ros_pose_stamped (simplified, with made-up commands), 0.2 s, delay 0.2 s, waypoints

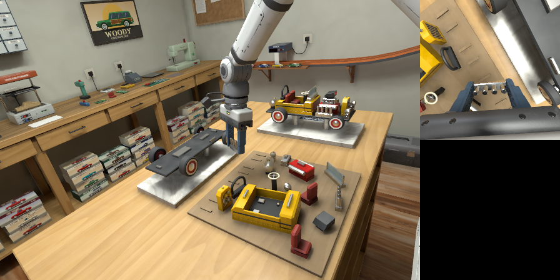R 610 -127 101, 5 13 -99, 89 -45 -2, 55. Camera 213 403 451, 62 -66 -43, -77 -62 -15
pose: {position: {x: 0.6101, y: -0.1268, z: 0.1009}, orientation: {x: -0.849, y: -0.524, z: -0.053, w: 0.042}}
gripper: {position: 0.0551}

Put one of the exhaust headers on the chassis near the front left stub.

pose: {position: {x: 0.7186, y: -0.1410, z: 0.1369}, orientation: {x: -0.970, y: -0.231, z: -0.068, w: 0.014}}
gripper: {position: 0.0452}
